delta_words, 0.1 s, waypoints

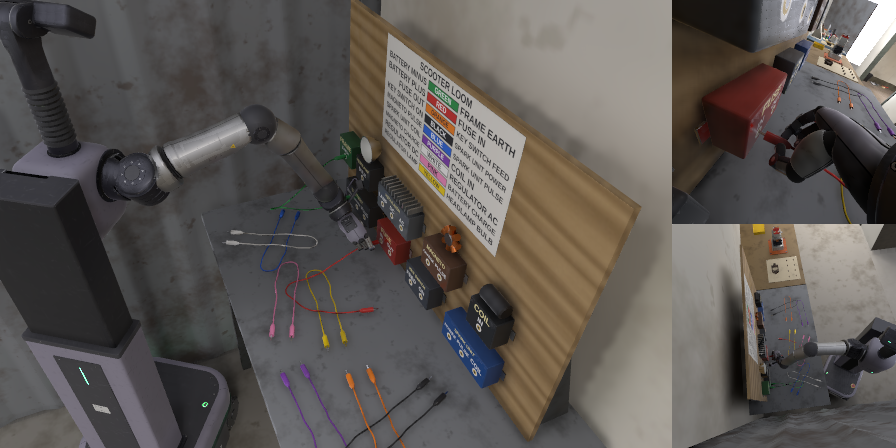R 92 994 1084, 48 87 15, 30 0 -95, 1, tips 14 31 90, 15 51 91, 5 38 53, -8 35 47. Base. Camera 1062, 0 65 76, 100 0 0

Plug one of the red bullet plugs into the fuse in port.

R down 1 away 1 tipaway 0 open 1t501504498i501495498m500500500r500499501 B500500500
